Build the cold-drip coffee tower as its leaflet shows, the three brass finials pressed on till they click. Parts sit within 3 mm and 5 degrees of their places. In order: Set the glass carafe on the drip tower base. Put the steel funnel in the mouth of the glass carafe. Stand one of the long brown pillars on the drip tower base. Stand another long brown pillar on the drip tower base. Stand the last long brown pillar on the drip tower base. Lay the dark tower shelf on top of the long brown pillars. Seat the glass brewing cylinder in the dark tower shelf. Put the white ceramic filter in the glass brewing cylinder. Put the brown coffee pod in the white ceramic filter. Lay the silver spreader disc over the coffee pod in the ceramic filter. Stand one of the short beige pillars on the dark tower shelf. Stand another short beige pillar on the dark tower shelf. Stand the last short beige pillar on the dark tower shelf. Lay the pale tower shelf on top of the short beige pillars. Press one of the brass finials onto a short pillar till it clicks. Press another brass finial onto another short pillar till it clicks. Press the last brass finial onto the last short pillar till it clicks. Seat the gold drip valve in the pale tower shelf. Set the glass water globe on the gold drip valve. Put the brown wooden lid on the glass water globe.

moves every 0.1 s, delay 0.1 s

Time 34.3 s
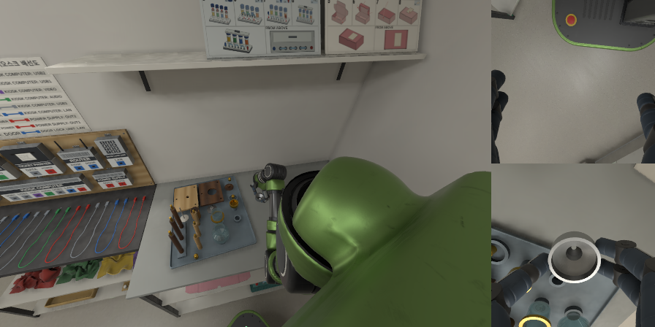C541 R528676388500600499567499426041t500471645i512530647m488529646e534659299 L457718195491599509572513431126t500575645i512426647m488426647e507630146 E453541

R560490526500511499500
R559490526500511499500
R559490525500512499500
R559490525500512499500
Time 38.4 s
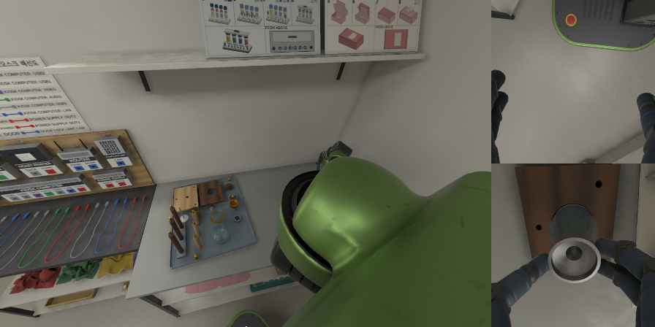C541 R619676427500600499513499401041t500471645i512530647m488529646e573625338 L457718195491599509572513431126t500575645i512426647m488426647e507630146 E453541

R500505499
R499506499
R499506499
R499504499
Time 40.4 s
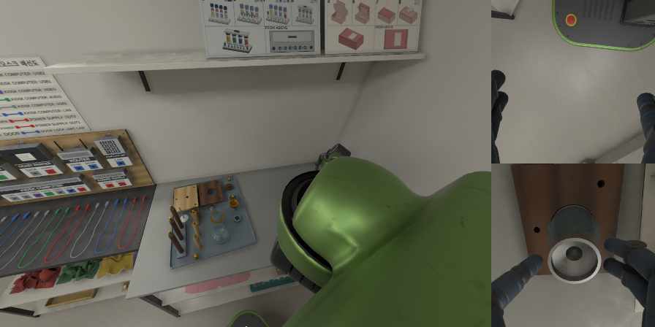C541 R619679427500600499513499401061t500461645i512539647m488538646e573625338 L457718195491599509572513431126t500575645i512426647m488426647e507630146 E453541

R496471498501499500500t500508500i500492500m500492500
R490462496501498500500t500512500i500488500m500488500
R480462492501496499500i500488500m500488500
R468470488500494499500t500503500i500497500m500497500
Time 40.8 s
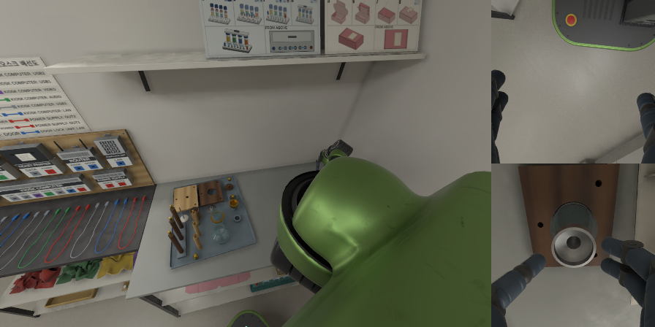C541 R617670426500600500515500401046t500468645i512532647m488531646e572627337 L457718194491599509572513431126t500575645i512426647m488426647e507630146 E453541

R455480484500492499500t500512497i500491498m500491498
R446487481500490500500t500503500i500497500m500498500
R440490479501489500500t500510498i500491498m500492499
R437491478501489500500t500497502i500501501m500501501
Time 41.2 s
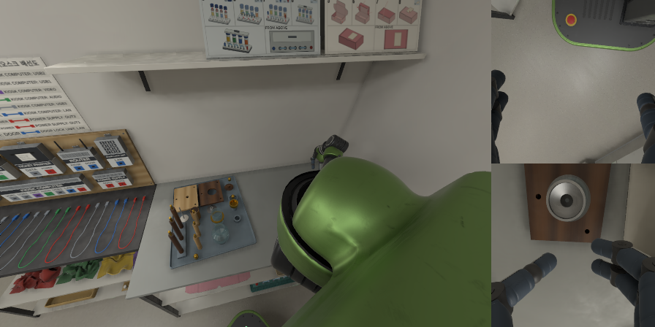C541 R601662421502600501524501403031t500476644i512525646m488524646e563637332 L457718195491599509572513431126t500575645i512426647m488426647e507630146 E453541

R436492478501489500500
R436492478501489500500m500503501
R436492478501489500500
R436491478501489500500
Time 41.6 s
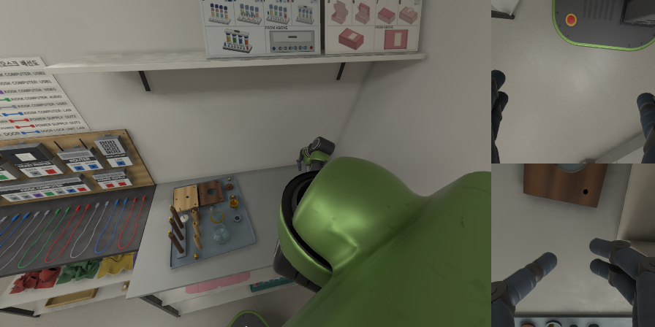C541 R580659414503600504537502407034t500474646i512525647m488525647e553646325 L457718195491599509572513431126t500575645i512426647m488426647e507630146 E453541

R436491478501489500500t500499500
R436491478500489500500
R436492478500489500500
R436492478501489501500
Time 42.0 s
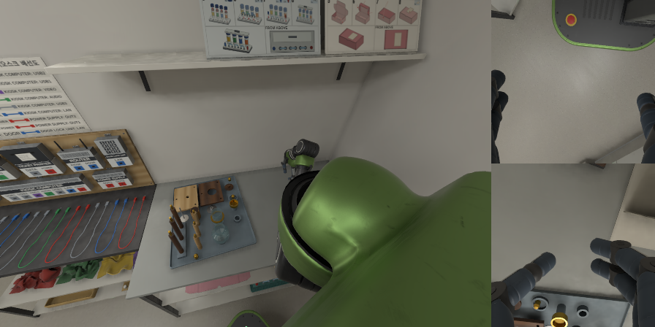C541 R557656406503600505549503413035t500473646i512525647m488525647e544651319 L457718195491599509572513431126t500575645i512426647m488426647e507630146 E453541

R436492478501489501500
R436491478501489501500
R436491477501489500500
R437491477501489500500
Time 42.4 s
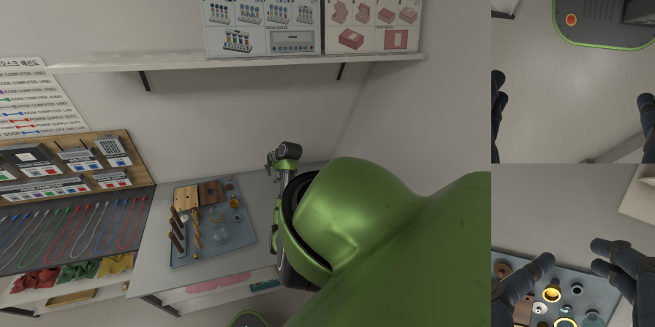C541 R535654399502600507560504420035t500473646i512525647m488525647e536654314 L457718195491599509572513431126t500575645i512426647m488426647e507630146 E453541

R437491478501489501500
R437491478501489501500
R437491478502489501500
R437491478502489501500
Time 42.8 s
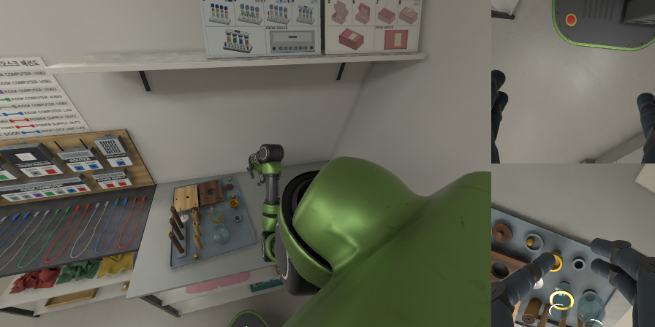C541 R512651392501600509570506429035t500473646i512525647m488525647e528655311 L457718195491599509572513431126t500575645i512426647m488426647e507630146 E453541

R437491478501489501500
R437491477501489501500
R437491478501489501500
R437491478501489501500
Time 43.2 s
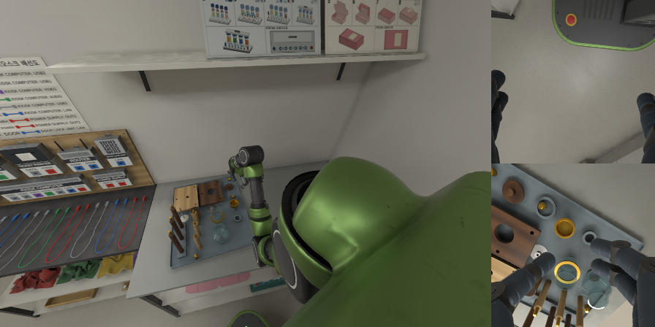C541 R490648384499599511579507439035t500473646i512525647m488525647e521655310 L457718195491599509572513431126t500575645i512426647m488426647e507630146 E453541

R437491478501489501500
R437491478502489501500
R438492477502489501500
R438491477502489501500
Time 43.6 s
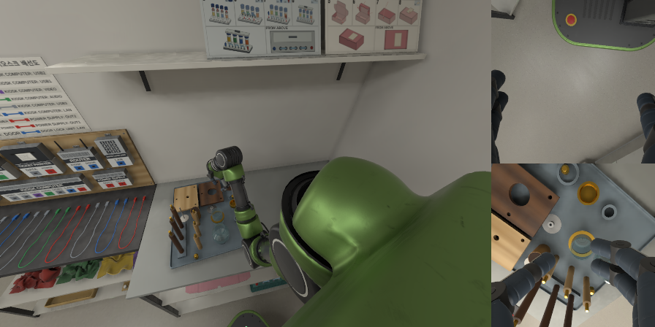C541 R468645377497599513587508451035t500473646i512525647m488525647e512653310 L457718195491599509572513431126t500575645i512426647m488426647e507630146 E453541

R438491477501490501500
R438491478501490501500
R438491478501489502500
R438491478501488502500
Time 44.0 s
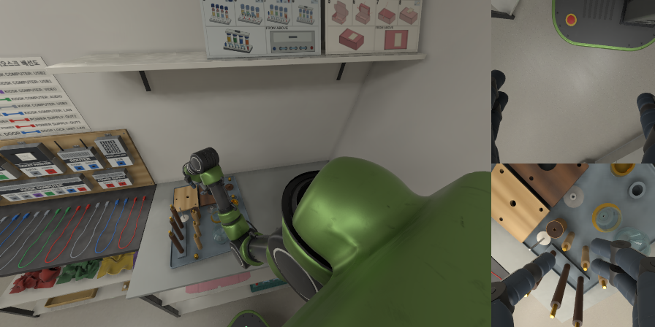C541 R446642370495599514592509462035t500473646i512525647m488525647e502650310 L457718195491599509572513431126t500575645i512426647m488426647e507630146 E453541

R442493479501489502500
R448496482501490501500
R458505485501492501500
R468518488501494501500
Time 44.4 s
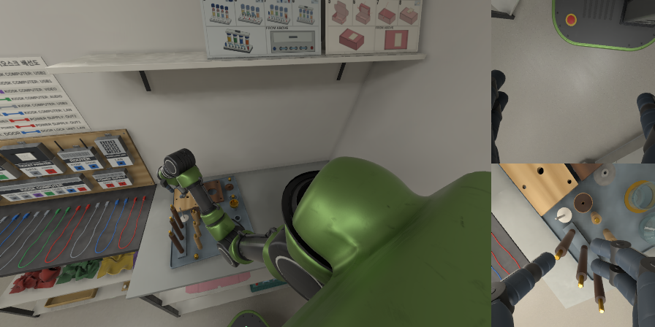C541 R421640363493599514596511476035t500473646i512525647m488525647e489646310 L455718195491599508572512432126t500575645i512426647m488426647e506629146 E453541

R479527491501496501500
R490529495
R497522498
hold
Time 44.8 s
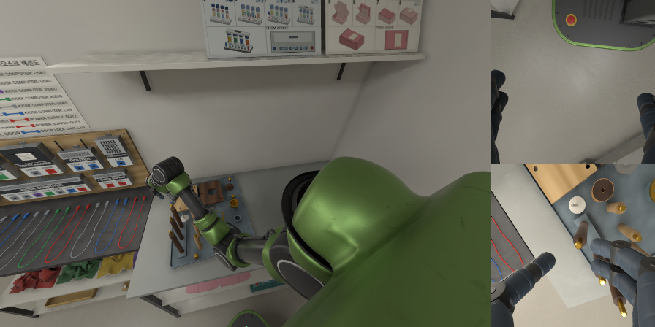C541 R414649360492599514597511480035t500473646i512525647m488525647e491648306 L455718195491599509572512432126t500575645i512426647m488426647e506629146 E453541

hold
hold
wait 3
R502500499
R503500499
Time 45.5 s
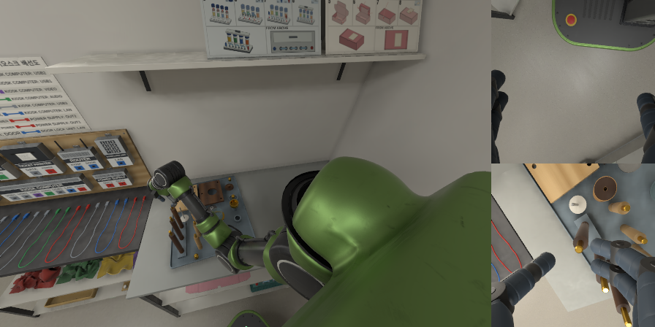C541 R414651360491599514597512480035t500473646i512525647m488525647e491648306 L455718195491599509572512432126t500575645i512426647m488426647e506629146 E453541

hold
hold
hold
R500508499
R500517499
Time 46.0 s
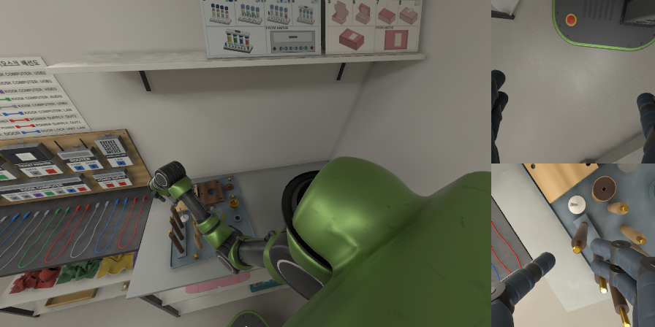C541 R414651360491599514597512480035t500473646i512525647m488525647e492649306 L455718195491599509572512432126t500575645i512426647m488426647e506629146 E453541

R500524499
R501526499
R501527499
R501527499
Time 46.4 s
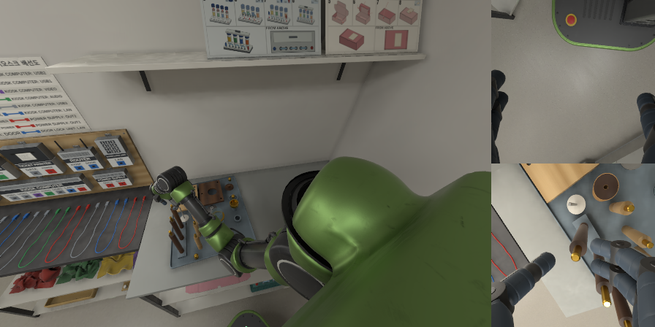C541 R414659360491599514597511480035t500473646i512525647m488525647e495651303 L455718195491599509572512432126t500575645i512426647m488426647e506629146 E453541

R501524499
R501519500
R500511500
hold
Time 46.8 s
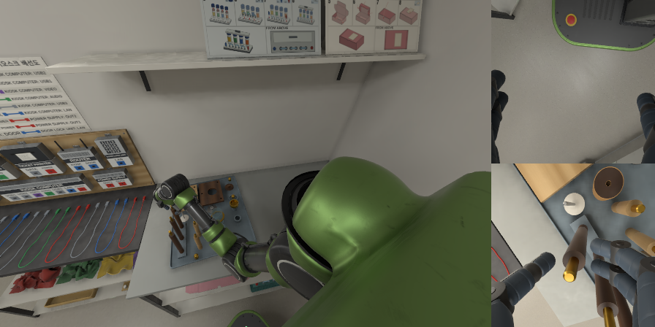C541 R418668360491599514597512479035t500473646i512525647m488525647e501653301 L457719195491599509572513431126t500575645i512426647m488426647e507630146 E453541

hold
Rt500505500i500495500m500496500
R501499499t500513500i500488500m500488500
Ri500487500m500488500
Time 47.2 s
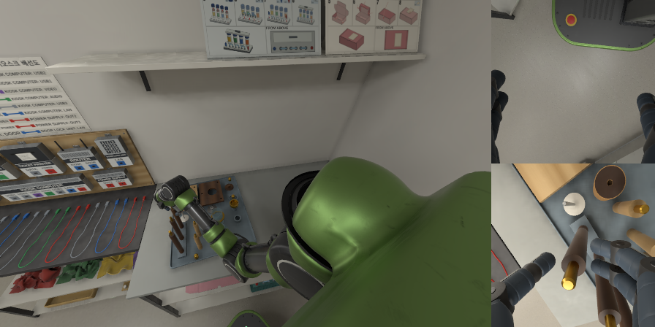C541 R414668360491599514597512480032t500475646i512524647m488524647e498653301 L455718195491599509572512432126t500575645i512426647m488426647e506629146 E453541

Rt500506500i500495500m500495500
Rt500505498i500495499m500496499
Rt500510495i500493497m500493497
Rt500515493i500488495m500489495
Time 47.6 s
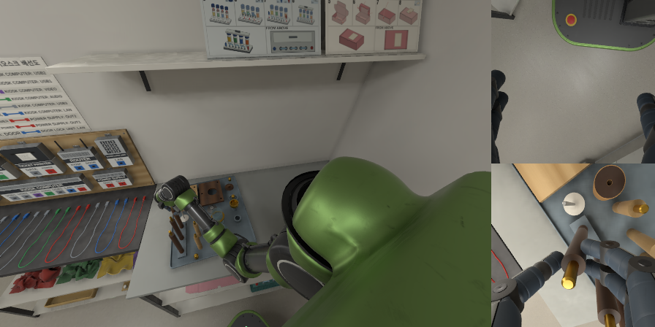C541 R418668360491599514597512479015t500484646i512516647m488516647e501653301 L457719195491599509572513431126t500575645i512426647m488426647e507630146 E453541

hold
Ri500488495m500489496
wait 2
R501489500
R501477500
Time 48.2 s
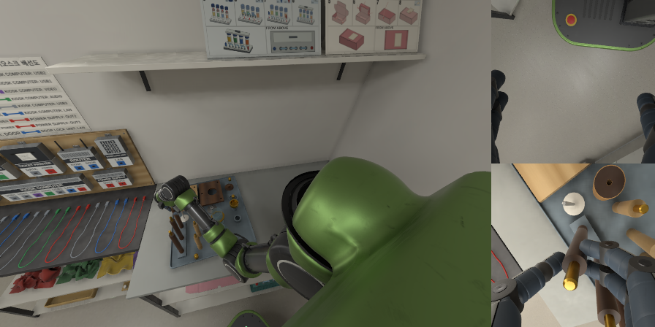C541 R418668360491599514597511479012t500486644i512515646m488515646e501653301 L457719195491599509572512431126t500575645i512426647m488426647e507630146 E453541

R501460501
R503449502
R508441506500501500500
R515440511500503500500
